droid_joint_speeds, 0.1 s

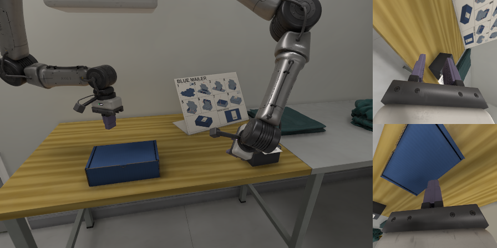R joints -24 21 -64 121 -12 -92 -81, 38 -42 178, 0 1 -100, -56 -83 0, 0. L joints 46 49 -110 81 97 -77 -92, 213 371 133, -79 0 -62, -53 52 67, 40. Torso joints 647. Base. Camera 775 89 480, -90 19 -40, 21 98 -1

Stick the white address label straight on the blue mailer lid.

[-0.18, -0.03, 0.09, 0.19, -0.16, -0.11, 0.37, 0.96, -0.04, 0.03, 0.04, -0.69, 0.27, -0.48, 0.00, 0.57, -0.001, 0.000, 0.000, 0.00]
